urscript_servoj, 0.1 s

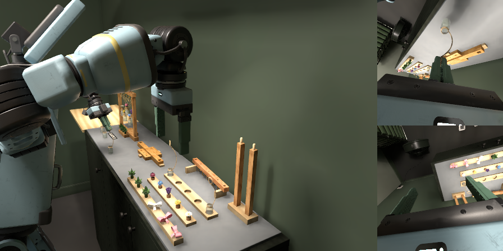R joints 24 115 5 99 118 -104 11, 310 -523 370, 0 0 -100, 1 100 0, 110. L joints 129 87 -125 130 -79 51 155, 360 289 145, 26 -52 -82, 89 47 -1, 2. Torso joints 503. Base. Camera 46 -1070 602, 47 83 -31, 87 -49 1
servoj([0.4202, 2.0071, 0.0944, 1.7273, 2.0622, -1.8076, 0.1962]) # right
rq_move(0) # right
servoj([2.2581, 1.5163, -2.1815, 2.2744, -1.3712, 0.8938, 2.7088]) # left
rq_move(249) # left
set_torso([0.503])
set_base([0.000, 0.000, 0.0000])

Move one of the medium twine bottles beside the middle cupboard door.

servoj([2.2572, 1.5131, -2.1811, 2.2719, -1.3702, 0.8922, 2.7085]) # left
rq_move(203) # left
set_base([0.000, 0.000, 0.0001])
